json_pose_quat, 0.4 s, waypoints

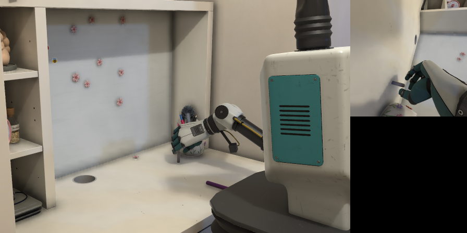R 624 -339 52, 73 -24 -64, 31 95 0, 15, tips 22 25 125, 21 67 125, 5 43 114, -10 38 106, -21 42 98. Camera -280 769 513, 62 -75 -23, -76 -64 1
{"arm": {"position": [0.624, -0.339, 0.052], "rotation": [0.417, 0.142, 0.895, -0.066], "gripper": 0.015, "thumb": [0.022, 0.025, 0.125], "index": [0.021, 0.067, 0.125], "middle": [0.005, 0.043, 0.114], "ring": [-0.010, 0.038, 0.106], "little": [-0.021, 0.042, 0.098]}}

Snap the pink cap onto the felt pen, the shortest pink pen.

{"arm": {"position": [0.630, -0.340, 0.048], "rotation": [0.418, 0.143, 0.895, -0.066], "thumb": [0.022, 0.025, 0.124], "ring": [-0.010, 0.039, 0.107]}}
